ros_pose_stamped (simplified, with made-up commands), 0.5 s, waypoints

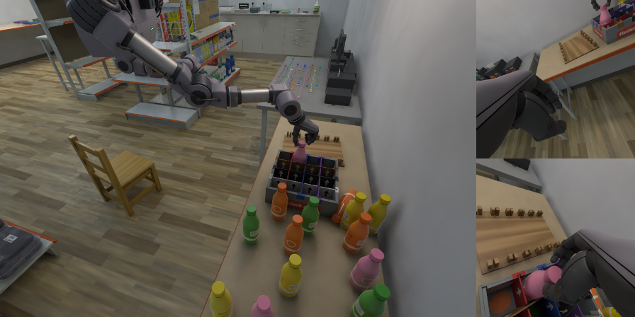R 675 -143 948, -1 -1 -100, 93 36 -1, 40, tips 14 19 124, 23 74 125, 5 74 125, -11 40 65, -27 37 59. L 267 276 965, 5 -11 -99, -100 3 -5, 20, tips 15 -29 124, 22 -64 125, 5 -65 125, -11 -41 66, -27 -38 60. Base. Camera 417 -938 1496, -1 78 -62, 100 0 -2
right_pose: {position: {x: 0.6748, y: -0.1429, z: 0.9476}, orientation: {x: -0.565, y: -0.825, z: 0.005, w: 0.003}}
right_gripper: {position: 0.0397}
right_thumb: {thumb_x: 0.0145, thumb_y: 0.0193, thumb_z: 0.1242}
right_index: {index_x: 0.0229, index_y: 0.0739, index_z: 0.1253}
right_middle: {middle_x: 0.0050, middle_y: 0.0740, middle_z: 0.1254}
right_ring: {ring_x: -0.0113, ring_y: 0.0402, ring_z: 0.0652}
right_little: {little_x: -0.0270, little_y: 0.0375, little_z: 0.0591}
left_pose: {position: {x: 0.2674, y: 0.2757, z: 0.9651}, orientation: {x: 0.693, y: -0.718, z: 0.056, w: 0.021}}
left_gripper: {position: 0.0203}
left_thumb: {thumb_x: 0.0146, thumb_y: -0.0291, thumb_z: 0.1243}
left_index: {index_x: 0.0220, index_y: -0.0643, index_z: 0.1253}
left_middle: {middle_x: 0.0050, middle_y: -0.0645, middle_z: 0.1254}
left_ring: {ring_x: -0.0114, ring_y: -0.0405, ring_z: 0.0656}
left_little: {little_x: -0.0271, little_y: -0.0378, little_z: 0.0596}
base: {forward: 0.0000, left: 0.0000, turn_left: 0.000}

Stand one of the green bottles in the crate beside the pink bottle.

right_pose: {position: {x: 0.6893, y: -0.2042, z: 0.9819}, orientation: {x: -0.578, y: -0.816, z: 0.004, w: 0.002}}
right_gripper: {position: 0.0390}
right_thumb: {thumb_x: 0.0145, thumb_y: 0.0202, thumb_z: 0.1242}
right_index: {index_x: 0.0233, index_y: 0.0742, index_z: 0.1253}
right_middle: {middle_x: 0.0050, middle_y: 0.0739, middle_z: 0.1255}
right_ring: {ring_x: -0.0117, ring_y: 0.0401, ring_z: 0.0650}
right_little: {little_x: -0.0273, little_y: 0.0374, little_z: 0.0593}
left_pose: {position: {x: 0.2676, y: 0.2756, z: 0.9650}, orientation: {x: 0.693, y: -0.718, z: 0.056, w: 0.021}}
left_gripper: {position: 0.0208}
left_thumb: {thumb_x: 0.0147, thumb_y: -0.0291, thumb_z: 0.1243}
left_index: {index_x: 0.0219, index_y: -0.0650, index_z: 0.1251}
left_middle: {middle_x: 0.0050, middle_y: -0.0650, middle_z: 0.1254}
left_ring: {ring_x: -0.0114, ring_y: -0.0405, ring_z: 0.0657}
left_little: {little_x: -0.0273, little_y: -0.0377, little_z: 0.0597}
